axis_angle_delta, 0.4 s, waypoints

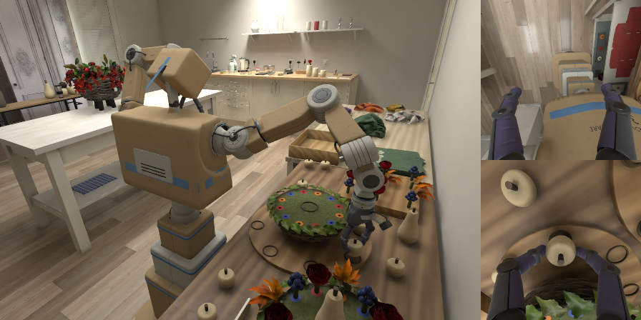R 24 -682 67, -1 0 -100, -86 52 1, 43, tips 0 -30 146, 0 30 146. L 251 130 315, 0 0 -100, 0 -100 0, 126, tips 0 75 146, 0 -74 147. Base. Camera -679 -744 648, 76 50 -42, 53 -85 -4

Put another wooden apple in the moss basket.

right position: 0.1 -0.1 -0.4; gripper: 2.8; thumb: 0.0 1.2 -0.3; index: 0.0 -1.7 -0.4
left position: 0.0 0.0 0.0; rotation: -0.77 -0.64 0.04 0.1
base: 0.0 0.0 0.0
